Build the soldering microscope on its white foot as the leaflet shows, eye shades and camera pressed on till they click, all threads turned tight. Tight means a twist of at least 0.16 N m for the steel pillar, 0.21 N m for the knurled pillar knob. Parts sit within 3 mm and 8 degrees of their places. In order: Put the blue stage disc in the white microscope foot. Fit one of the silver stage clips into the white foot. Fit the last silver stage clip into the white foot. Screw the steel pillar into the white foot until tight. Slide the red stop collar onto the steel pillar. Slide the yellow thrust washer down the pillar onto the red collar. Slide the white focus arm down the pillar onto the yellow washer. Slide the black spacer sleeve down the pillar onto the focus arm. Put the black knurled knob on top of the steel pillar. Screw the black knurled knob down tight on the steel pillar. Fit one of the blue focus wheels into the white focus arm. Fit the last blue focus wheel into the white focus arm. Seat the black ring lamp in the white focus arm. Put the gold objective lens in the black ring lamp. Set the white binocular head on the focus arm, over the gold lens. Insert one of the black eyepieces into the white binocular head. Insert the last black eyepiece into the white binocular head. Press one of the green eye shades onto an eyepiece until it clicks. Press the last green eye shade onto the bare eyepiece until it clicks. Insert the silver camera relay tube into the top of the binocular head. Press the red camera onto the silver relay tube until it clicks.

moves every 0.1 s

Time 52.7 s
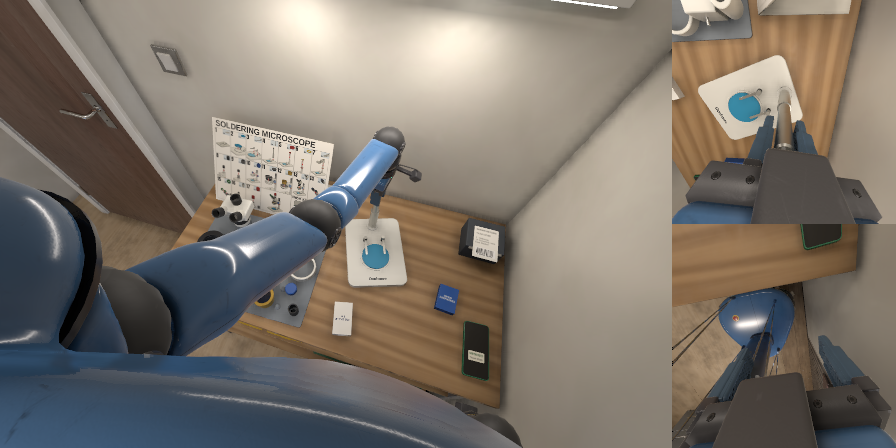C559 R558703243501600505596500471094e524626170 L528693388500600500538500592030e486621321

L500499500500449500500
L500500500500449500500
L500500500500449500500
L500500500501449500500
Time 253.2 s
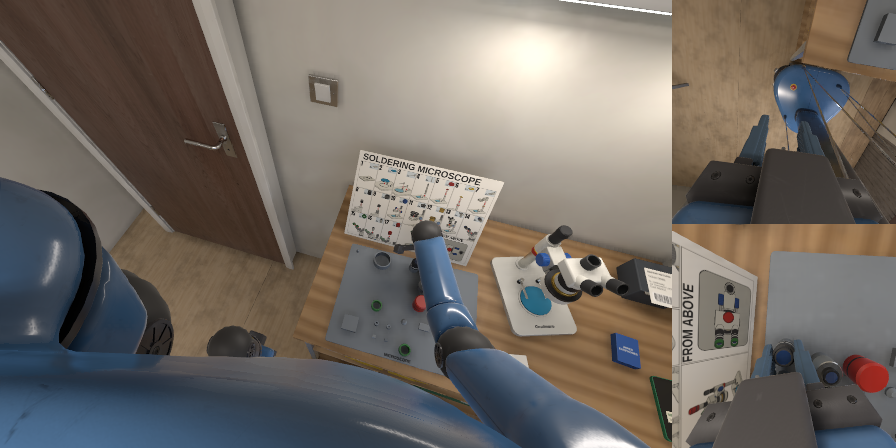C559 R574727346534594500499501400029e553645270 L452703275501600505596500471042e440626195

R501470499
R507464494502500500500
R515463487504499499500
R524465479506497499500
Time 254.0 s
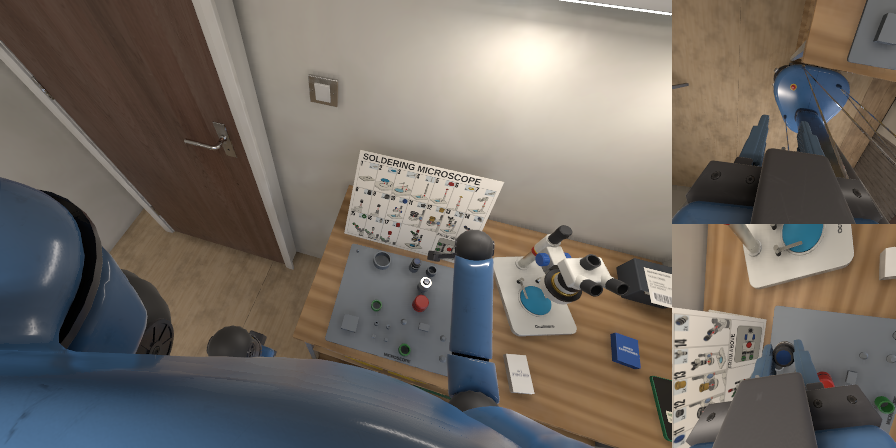C559 R591698332535592519506518402029e555654243 L452703275501600505596500471042e440626196

R532469473509497498500
R532469473509496498500
R533468474509496498500
R533468474509497498500
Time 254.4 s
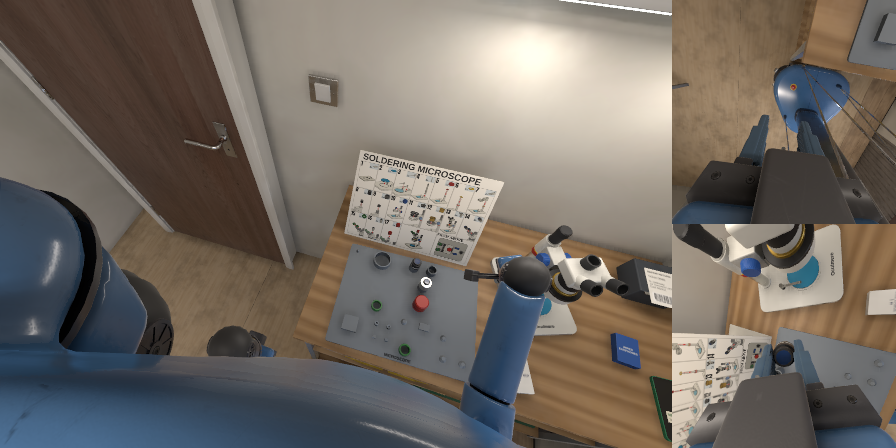C559 R606684320535587534512531406029e553655231 L452703275501600505596500471042e440626195

R533469473509497499500
R532469473509497499500
R532468474510497498500
R532469474510497498500
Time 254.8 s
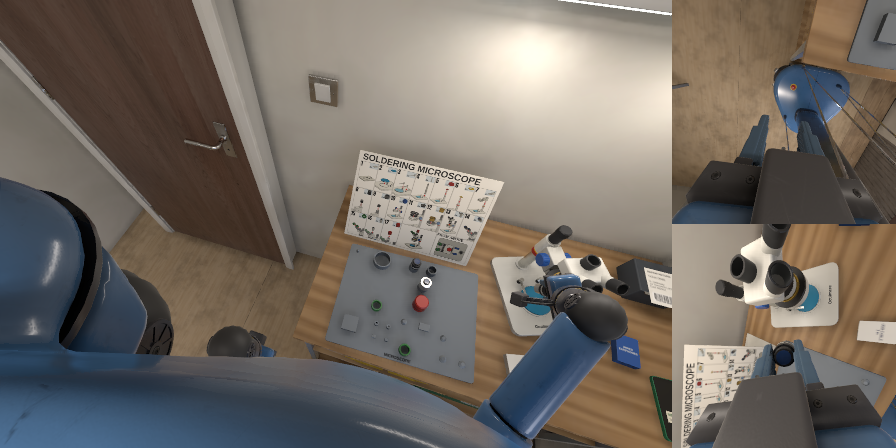C559 R621670308534581548518545412029e550654227 L452703275501600505596500471042e440626196

R534470475509497498500
R539474480510497498500
R545481485511496499500
R550490493512496499500
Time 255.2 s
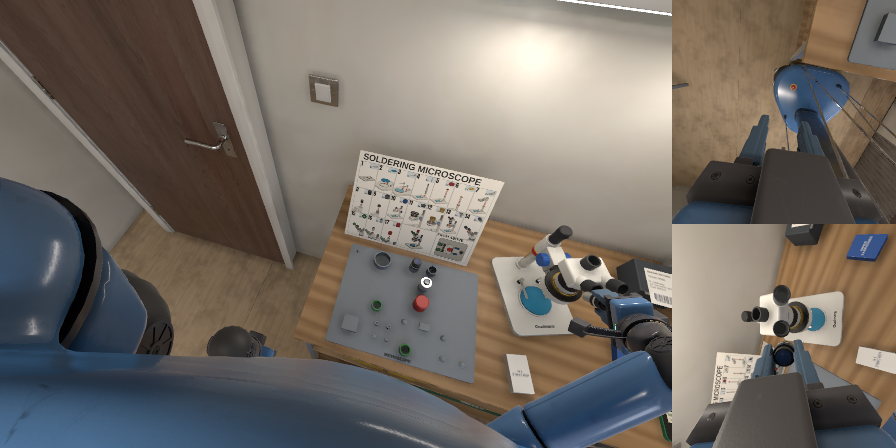C559 R638658299532571563524558422029e556654231 L452703275501600505596500471042e441626196

R551497500511496498500
R542504505509497498500
R531508509507498499500
R516506507504499499500
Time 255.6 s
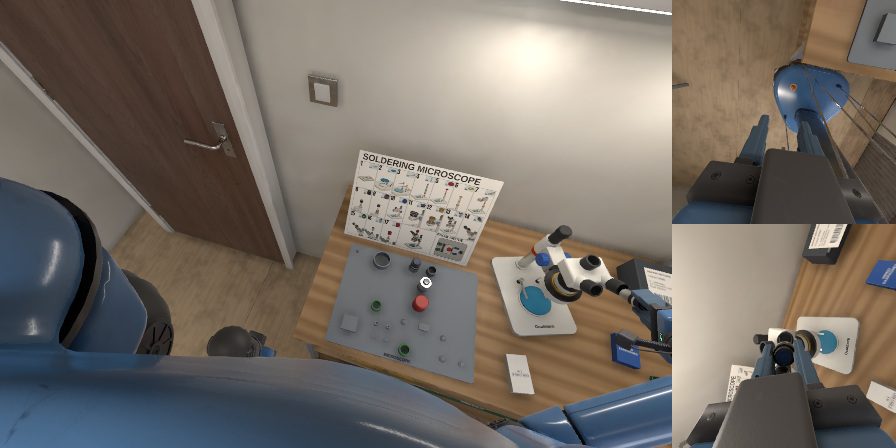C559 R657660301530560574529569433029e568653235 L451703275501600505596500471042e440626195

hold
hold
hold
hold
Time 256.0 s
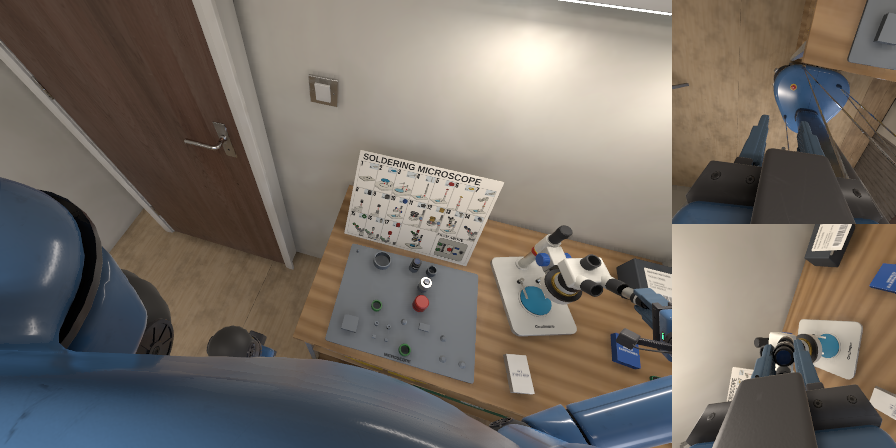C559 R658660301530559575529569434029e569653235 L452703275501600505596500471042e440626195

hold
R500500501
R500500501
hold
